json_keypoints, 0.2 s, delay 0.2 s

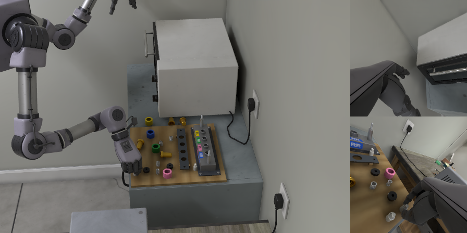R 258 -474 23, 0 0 -100, -1 -100 0, 3, tips 15 33 124, 21 58 126, 5 44 74, -11 40 66, -27 37 59. L 616 192 328, 0 0 -100, -100 0 0, 96, tips 15 12 123, 26 -105 124, 5 -106 125, -16 -106 122, -40 -102 103. Base. Camera -442 -1766 1354, 45 66 -59, 82 -57 0
{"right": {"points": [257.9, -473.2, 143.5, 257.9, -462.0, 23.4, 257.7, -485.1, 23.5], "thumb": [15.2, 32.7, 124.4], "index": [21.4, 58.1, 126.1], "middle": [5.0, 43.6, 74.2], "ring": [-11.3, 40.2, 66.2], "little": [-27.0, 37.4, 59.5]}, "left": {"points": [616.5, 191.8, 447.5, 558.5, 191.8, 327.5, 674.5, 191.8, 327.5], "thumb": [15.0, 12.0, 123.1], "index": [25.9, -105.4, 124.4], "middle": [5.0, -106.2, 125.3], "ring": [-16.1, -106.3, 121.7], "little": [-39.7, -102.0, 103.2]}, "base": [0.0, 0.0, 0.000]}

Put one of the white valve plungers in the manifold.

{"right": {"points": [260.9, -474.1, 151.5, 260.9, -464.3, 31.5, 260.7, -484.3, 31.5], "thumb": [16.0, 40.7, 122.4], "index": [20.4, 49.5, 123.2], "middle": [5.0, 43.6, 71.2], "ring": [-11.3, 40.2, 62.1], "little": [-27.0, 37.4, 56.1]}, "left": {"points": [616.5, 191.9, 447.5, 558.5, 191.9, 327.5, 674.5, 191.9, 327.5]}, "base": [-0.1, 0.0, 0.000]}
